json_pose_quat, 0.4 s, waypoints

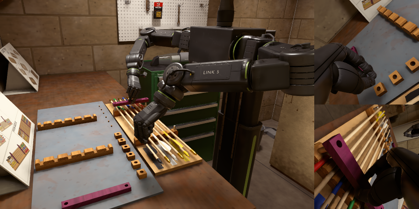R 392 -192 78, 39 1 -92, -2 100 0, 8, tips 13 26 104, 13 55 105, 5 37 53, -8 35 48, -18 34 44. L 495 217 112, 0 0 -100, -100 1 0, 0, tips 13 -38 103, 20 -45 105, 4 -41 105, -8 -35 50, -18 -34 46. Base. Camera 716 749 445, -41 -84 -36, -90 43 1
{"right": {"position": [0.392, -0.192, 0.078], "rotation": [0.201, -0.010, 0.979, 0.004], "gripper": 0.008, "thumb": [0.013, 0.026, 0.104], "index": [0.013, 0.055, 0.105], "middle": [0.005, 0.037, 0.053], "ring": [-0.008, 0.035, 0.048], "little": [-0.018, 0.034, 0.044]}, "left": {"position": [0.495, 0.217, 0.112], "rotation": [0.000, -0.705, 0.709, -0.001], "gripper": 0.000, "thumb": [0.013, -0.038, 0.103], "index": [0.020, -0.045, 0.105], "middle": [0.004, -0.041, 0.105], "ring": [-0.008, -0.035, 0.050], "little": [-0.018, -0.034, 0.046]}, "base": [0.000, 0.000, 0.000]}

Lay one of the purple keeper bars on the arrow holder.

{"right": {"position": [0.392, -0.194, 0.075], "rotation": [0.202, -0.014, 0.979, 0.007], "gripper": 0.000, "thumb": [0.014, 0.042, 0.099], "index": [0.016, 0.038, 0.100], "middle": [0.005, 0.038, 0.053], "ring": [-0.008, 0.035, 0.047]}, "left": {"position": [0.495, 0.217, 0.113], "gripper": 0.001, "thumb": [0.014, -0.041, 0.102], "index": [0.020, -0.043, 0.104]}}
